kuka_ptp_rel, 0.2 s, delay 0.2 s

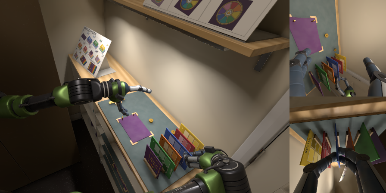R joints 12 19 81 -135 68 -5, 635 -172 990, -4 66 -75, -100 -6 0, 0, tips 0 -8 145, 12 7 147, -12 7 147. L joints -26 -18 129 -43 -30 -145, 522 90 1100, 75 -4 -66, 65 -13 75, 126, tips 0 72 146, 12 -71 147, -12 -71 147. Torso joints 735. Camera 263 -350 1527, 44 66 -61, 87 -48 11

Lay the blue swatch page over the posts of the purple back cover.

R: PTP_REL {A1 -0.03, A2 0.24, A3 2.52, A4 -0.79, A5 1.93, A6 2.12}
